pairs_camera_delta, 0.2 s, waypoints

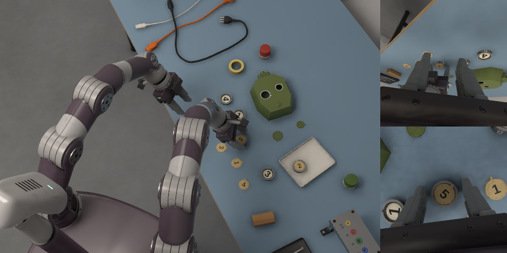R 177 40 1811, 56 41 72, -14 90 -40, 59. L -23 -72 1773, 51 56 65, 43 -82 37, 43. Camera 1692, -8 -42 -90

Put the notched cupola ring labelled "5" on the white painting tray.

R: position x=+2 y=+1 z=+2 rotation rx=+0.0 ry=-0.2 rz=-0.1 grip=-1 | L: position x=+0 y=+0 z=+0 rotation rx=+0.0 ry=+0.0 rz=+0.0
